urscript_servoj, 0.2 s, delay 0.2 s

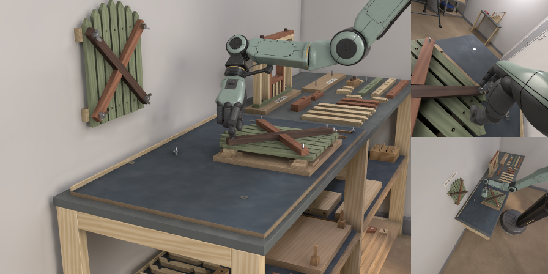R joints 0 30 63 37 -97 -96, 618 114 89, 0 0 -100, -15 99 0, 38, tips 19 16 140, 21 93 141, 8 52 89, -13 48 80. Torso joints 801. Base. Camera -33 1626 580, 43 -86 -29, -90 -44 -2
servoj([0.0081, 0.5199, 1.0915, 0.6414, -1.7000, -1.6729])
rq_move(171)
set_thumb([0.019, 0.016, 0.140])
set_index([0.021, 0.093, 0.141])
set_middle([0.008, 0.052, 0.089])
set_ring([-0.013, 0.048, 0.080])
set_torso([0.801])
set_base([0.000, 0.000, 0.0000])

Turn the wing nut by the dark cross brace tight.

servoj([0.0244, 0.6924, 0.7857, 0.6142, -1.6845, -1.8753])
rq_move(166)
set_thumb([0.019, 0.015, 0.140])
set_index([0.020, 0.097, 0.141])
set_middle([0.007, 0.052, 0.089])
set_base([0.000, 0.000, 0.0002])
